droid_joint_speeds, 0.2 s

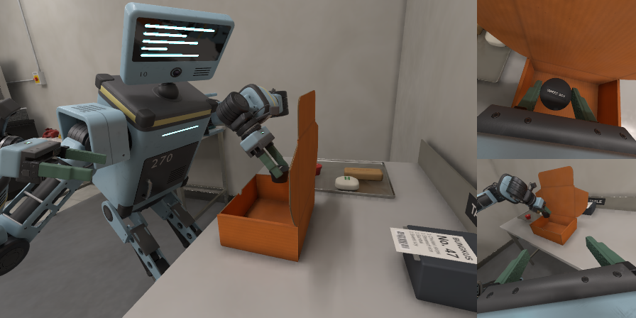R joints 22 48 67 133 -60 89 -21, 330 -379 242, 61 72 -34, 77 -63 4, 110. L joints 129 8 -86 100 -121 100 97, 557 -13 142, 60 11 -79, 18 -98 0, 56. Torso joints 312. Base. Camera 828 -599 376, -54 78 -30, 83 55 -8

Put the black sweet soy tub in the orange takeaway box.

[0.00, 0.00, 0.00, 0.00, 0.00, 0.00, 0.00, 0.00, -0.02, 0.02, -0.01, -0.06, -0.03, -0.05, -0.06, 0.52, 0.000, 0.000, 0.000, 0.00]
